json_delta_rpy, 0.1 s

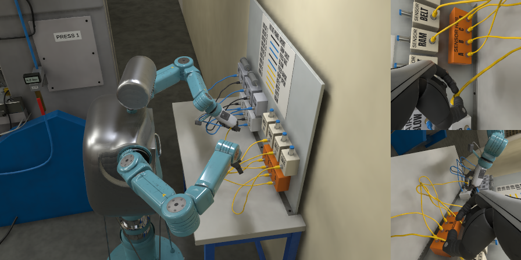R 448 -187 261, 47 0 -88, 0 100 0, 12, tips 17 28 106, 18 66 107, 6 43 74. L 494 153 183, 30 44 -85, -81 59 2, 3, tips 18 -34 107, 20 -57 108, 7 -45 62. Base. Camera 157 -1201 1245, 10 79 -61, 99 -14 -2

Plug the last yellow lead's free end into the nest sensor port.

{"left": {"position": {"x": 6.4, "y": -8.1, "z": 6.9}, "rotation": {"roll": -0.8, "pitch": 0.7, "yaw": -6.6}, "grip": 0.00, "thumb": {"thumb_x": 0.6, "thumb_y": -2.2, "thumb_z": -1.1}, "index": {"index_x": 0.4, "index_y": 1.0, "index_z": -1.1}}}
